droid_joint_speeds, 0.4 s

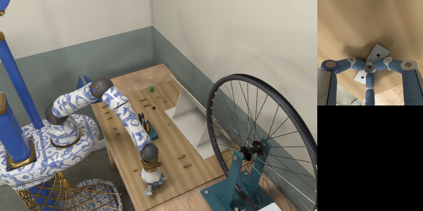R joints 37 49 -26 90 26 48 -9, 358 -425 15, -1 0 -100, 44 -90 0, 22, tips 0 -20 132, 16 9 132, -17 10 132. Torso joints 582. Base. Camera 127 -1099 1140, 29 69 -66, 90 -42 -4

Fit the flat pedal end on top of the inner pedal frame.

[-0.02, -0.18, -0.03, -0.02, -0.12, 0.17, -0.10, 0.95, 0.000, 0.000, 0.000, -0.003, -0.001, -0.001, 0.000, 0.000, 0.000, 0.000, 0.000, 0.000, 0.000]
